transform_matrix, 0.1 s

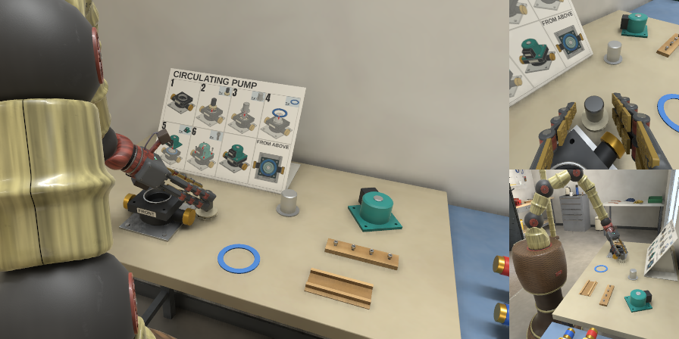R 547 320 72, 69 -36 -63, -47 -88 0, 60. Base. Camera -78 -266 618, 72 49 -49, 58 -81 4
matrix: 0.556 -0.468 0.687 0.547 -0.295 -0.884 -0.364 0.320 0.777 0.000 -0.629 0.072; gripper: 0.060
base: 0.000 0.000 0.000

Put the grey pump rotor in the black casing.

matrix: 0.555 -0.465 0.689 0.552 -0.294 -0.885 -0.361 0.316 0.778 -0.003 -0.628 0.064
